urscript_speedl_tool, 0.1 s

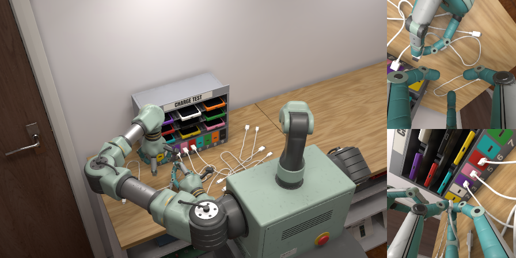R -103 1179 1136, -48 -1 88, 1 100 1, 2, tips 0 -13 145, 4 5 144, -6 5 144. L -180 1144 1107, -3 100 -1, 3 -1 -100, 48, tips 0 32 133, 28 -16 132, -27 -16 133. Base. Camera 1253, -2 66 75, 100 3 0

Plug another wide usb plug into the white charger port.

speedl(in_tool([0.003, 0.042, 0.118, -0.14, 0.11, 0.07]), a=5) # right
rq_move(173) # right
set_thumb([0.000, 0.000, 0.000]) # right
set_index([0.000, 0.000, 0.000]) # right
set_middle([0.000, 0.000, 0.000]) # right
speedl(in_tool([-0.061, 0.009, 0.053, 0.03, 0.07, -1.13]), a=5) # left
rq_move(170) # left
set_thumb([0.000, 0.000, 0.000]) # left
set_index([0.000, 0.000, 0.000]) # left
set_middle([0.000, 0.000, 0.000]) # left
set_base([0.000, 0.000, 0.00])
